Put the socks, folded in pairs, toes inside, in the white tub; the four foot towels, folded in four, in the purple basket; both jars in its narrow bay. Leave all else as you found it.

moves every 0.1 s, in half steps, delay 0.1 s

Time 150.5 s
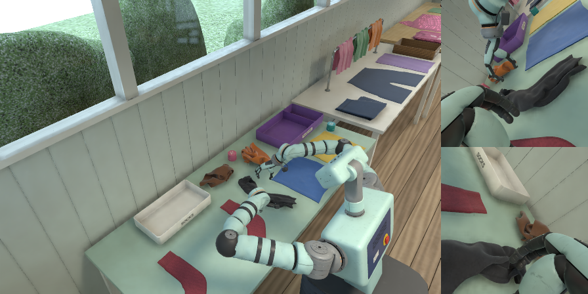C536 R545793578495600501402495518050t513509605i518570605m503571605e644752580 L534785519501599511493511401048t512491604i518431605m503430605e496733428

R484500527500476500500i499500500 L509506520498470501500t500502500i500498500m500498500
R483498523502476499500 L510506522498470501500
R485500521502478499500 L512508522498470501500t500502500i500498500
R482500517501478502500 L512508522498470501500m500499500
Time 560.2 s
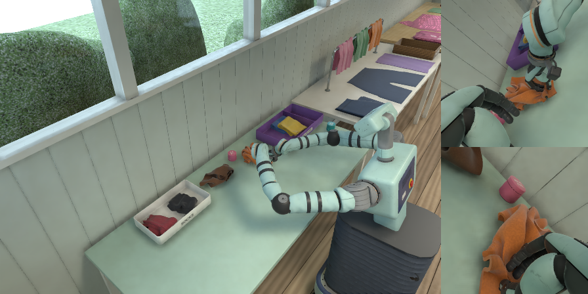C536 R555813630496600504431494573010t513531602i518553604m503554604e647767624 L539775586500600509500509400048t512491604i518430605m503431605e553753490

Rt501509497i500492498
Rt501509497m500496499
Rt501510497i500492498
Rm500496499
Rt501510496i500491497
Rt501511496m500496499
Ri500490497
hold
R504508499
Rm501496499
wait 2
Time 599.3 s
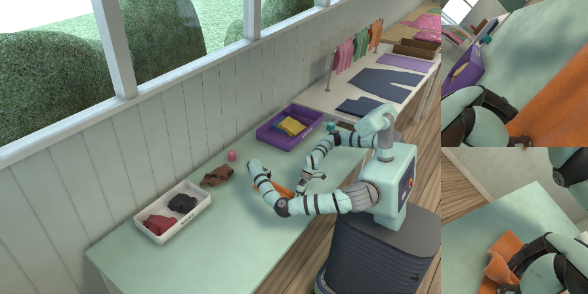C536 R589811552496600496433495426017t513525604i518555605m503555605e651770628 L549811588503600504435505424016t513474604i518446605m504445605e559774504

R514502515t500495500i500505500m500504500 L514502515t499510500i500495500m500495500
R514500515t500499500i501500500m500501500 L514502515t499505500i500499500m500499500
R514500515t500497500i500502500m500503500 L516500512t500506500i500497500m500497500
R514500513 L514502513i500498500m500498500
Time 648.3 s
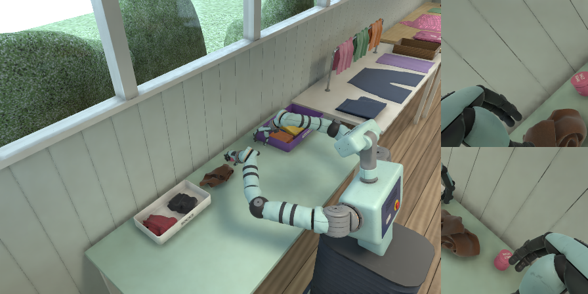C536 R544766621479597485418491557044t512511605i518567605m503567605e643747616 L503775590486594530569531434031t513481604i518439605m503436605e530757489

L482538517507494521500t500502500
L482540517507494521500
L481544515507494521500
L483542515508494516500
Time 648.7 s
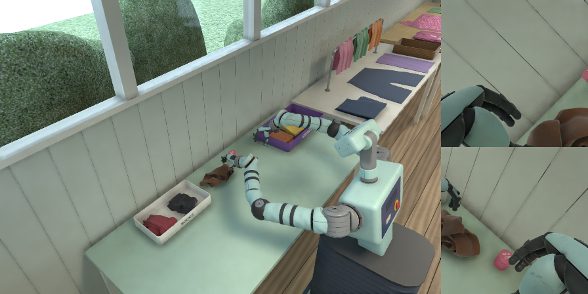C536 R544766621479597485418491557044t512511605i518567605m503567605e643747616 L497784595468588534565547440037t513485604i518436605m503436605e532763492

L485538514505496511500
L485532512
L486528510
L490524509
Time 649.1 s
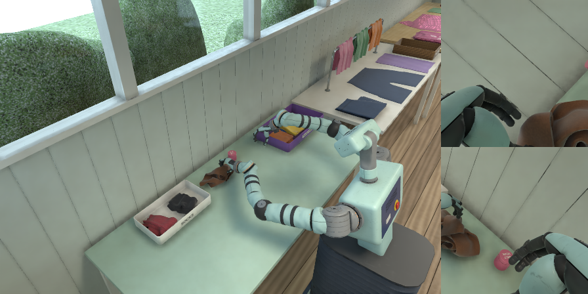C536 R544766621479597485418491557044t512511605i518567605m503567605e643747616 L492793599460584536562554443037t513485604i518436605m503436605e536768496

L491520506
L497512503
hold
hold
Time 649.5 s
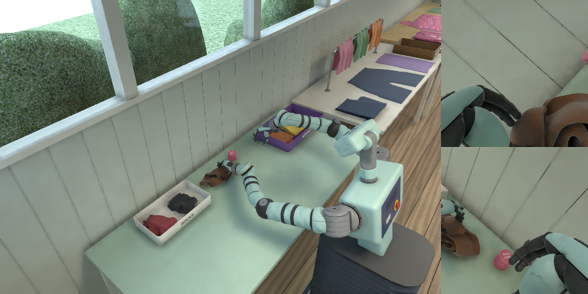C536 R544766621479597485418491557044t512511605i518567605m503567605e643747616 L490797601460584536562554443037t513485604i518436605m503436605e538769498

hold
hold
L498504501497500497500
L497510503494500491500
L497512505491500490500
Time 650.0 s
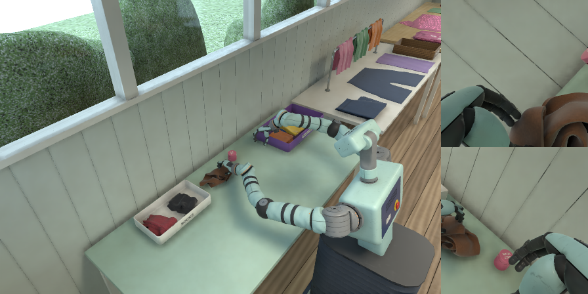C536 R544766621479597485418491557044t512511605i518567605m503567605e643747616 L490798601461585535563553443037t513485604i518436605m503436605e538768499

L497510505492500492500
L499502502495500495500
L501500498
hold
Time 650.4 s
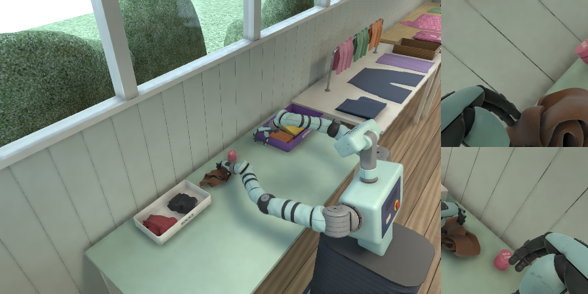C536 R544766621479597485418491557044t512511605i518567605m503567605e643747616 L489800602466589531566546440037t513485604i518436605m503436605e540766503

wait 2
Lt500498500i500503500m500502500
Lt501494500i500504500
Lt501487498i500508499m500504499
Lt501481496i500511498m500506499
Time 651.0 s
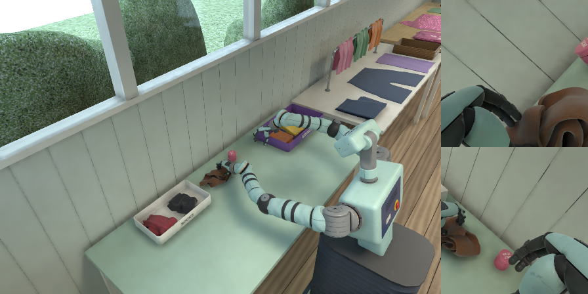C536 R544766621479597485418491557044t512511605i518567605m503567605e643747616 L489800602466589530566546440032t513482604i518439605m503437605e540766503

Li500510498m500506499
Lt501490497i500507498m500506499
L502502499t500495499i500505499m500505500
Lt500498500i500502500
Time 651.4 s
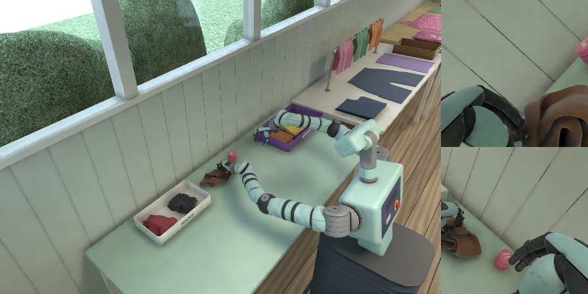C536 R544766621479597485418491557044t512511605i518567605m503567605e643747616 L489800602466589530566546440007t514466601i518449603m503444604e540766503

Lt500502501i500500501
Lt500501501i500501500m500501500
Lt500502501i500501500
Lm500501500
L501500498t500495498i500504499m500503499
Lt501490497i499507498m500504499
Lm500504499
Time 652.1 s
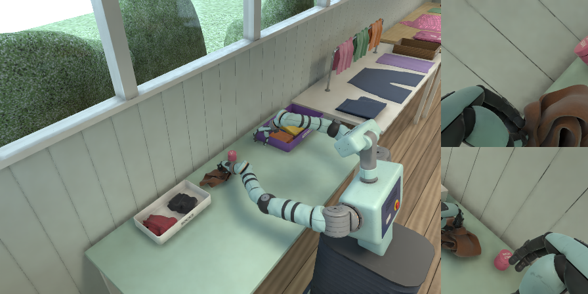C536 R544766621479597485418491557044t512511605i518567605m503567605e643747616 L489800602466589530566546440003t514466602i518451603m503449604e540766503

L503500497
Lt501494498i500505499m500502500
L501502498i500505499m500502500
Lt501494498i500506498m500502500
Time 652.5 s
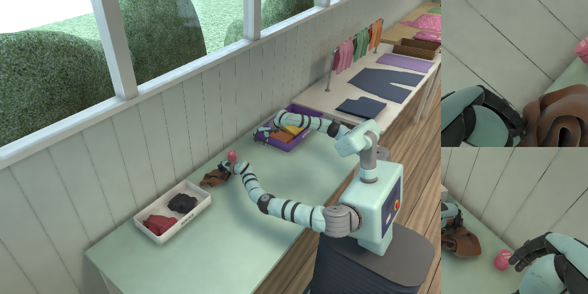C536 R544766621479597485418491557044t512511605i518567605m503567605e643747616 L489800602466589530566546440000t514461601i517453604m503452603e540766503

Li500507498m500502500
Lt501493498m500502500
Lt501493497i500508497
Lm500502500
Lt501492497i499508497
Li499508497m500502499
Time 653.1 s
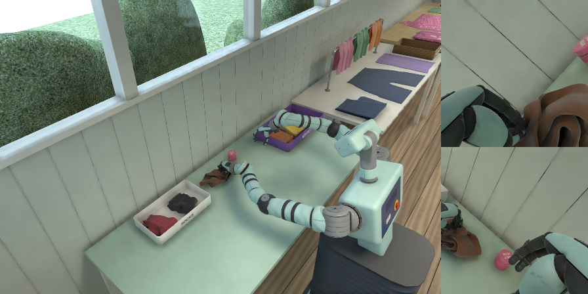C536 R544766621479597485418491557044t512511605i518567605m503567605e643747616 L489800602466589530566546440000t513460601i518454604m503455603e540767503

L501496498e499490502
L505480495499500498500i499509496m500502499
L509464494497500497500i499509497
L510460491495500495500
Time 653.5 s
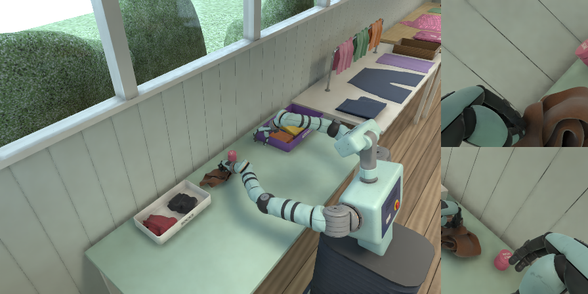C536 R544766621479597485418491557044t512511605i518567605m503567605e643747616 L490799601467589530566545440000t513460601i518454604m503455603e539765502

L512462489494500493500t502492496
L513468486494500493500t500506503i500500501m500498502
L515470486495500495500t500503503i500503501m500501502
L519472485495500495500i500504500
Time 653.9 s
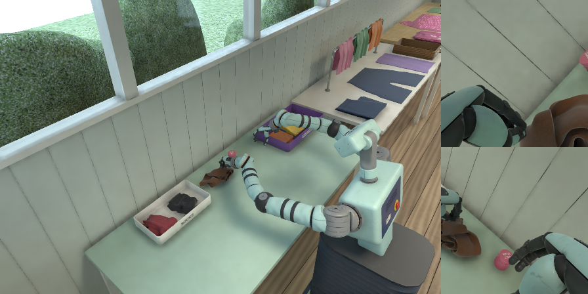C536 R544766621479597485418491557044t512511605i518567605m503567605e643747616 L493790599471592526568539438000t513463603i517454606m503455604e537761500

L522476482494500493500t500501500m500500501
L515486488497500495500t501492497i500508497m500503499
L505496495t501492498
Lt501496499i500504499m500502499
